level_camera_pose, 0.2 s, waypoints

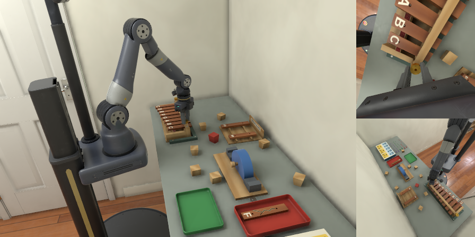R -16 632 1211, 0 100 0, 60 1 80, 26. Base. Camera 737, -4 45 89, 100 9 0
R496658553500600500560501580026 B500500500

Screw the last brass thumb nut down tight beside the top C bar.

R497659552500600500560501580020
